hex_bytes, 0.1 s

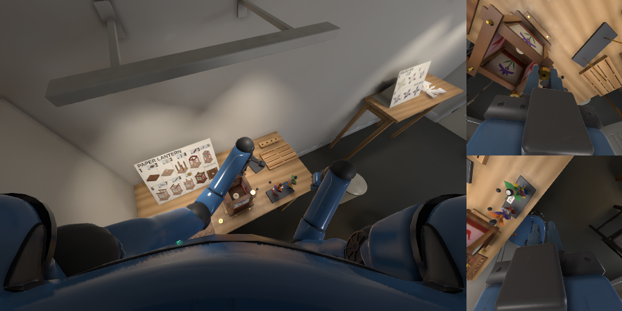R 393 708 269, 6 99 9, 98 -3 -22, 18. L 48 735 370, 0 100 0, 53 0 85, 23. Base. Camera 965, 0 84 54, 100 0 0

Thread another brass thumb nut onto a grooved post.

800800800800800800D027F380181A800800800FE9800800800
